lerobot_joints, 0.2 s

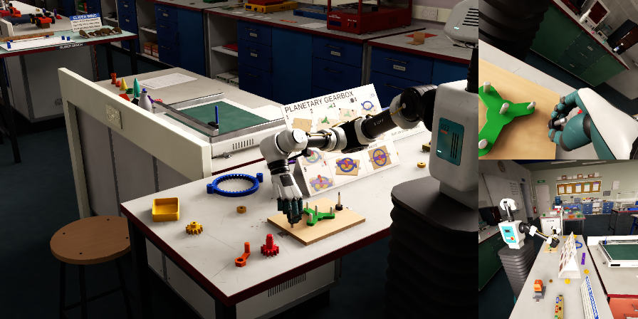R joints 3 56 115 92 -88 -60, 356 -317 47, 0 0 -100, 9 100 0, 17, tips 14 29 125, 24 61 125, 7 62 125, -10 43 56, -22 42 51. Torso joints 418. Base. Camera 1120 1045 885, -37 -85 -38, -91 41 -3
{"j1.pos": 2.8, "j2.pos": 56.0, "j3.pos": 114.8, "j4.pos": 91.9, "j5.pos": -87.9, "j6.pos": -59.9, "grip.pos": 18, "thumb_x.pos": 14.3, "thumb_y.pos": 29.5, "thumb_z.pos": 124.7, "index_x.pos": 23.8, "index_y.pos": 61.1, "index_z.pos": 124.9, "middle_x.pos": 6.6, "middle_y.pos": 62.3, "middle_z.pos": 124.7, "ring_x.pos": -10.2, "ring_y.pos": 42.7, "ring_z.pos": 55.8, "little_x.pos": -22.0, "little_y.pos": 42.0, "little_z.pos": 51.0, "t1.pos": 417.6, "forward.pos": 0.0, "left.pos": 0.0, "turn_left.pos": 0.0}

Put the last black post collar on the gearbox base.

{"j1.pos": 2.9, "j2.pos": 54.8, "j3.pos": 114.1, "j4.pos": 90.8, "j5.pos": -88.4, "j6.pos": -60.5, "grip.pos": 2, "thumb_x.pos": 14.2, "thumb_y.pos": 37.2, "thumb_z.pos": 122.8, "index_x.pos": 23.1, "index_y.pos": 57.6, "index_z.pos": 123.9, "middle_x.pos": 5.8, "middle_y.pos": 58.0, "middle_z.pos": 123.2, "ring_x.pos": -10.3, "ring_y.pos": 42.7, "ring_z.pos": 55.8, "little_x.pos": -21.3, "little_y.pos": 41.1, "little_z.pos": 51.6, "t1.pos": 417.6, "forward.pos": 0.0, "left.pos": 0.2, "turn_left.pos": 0.0}
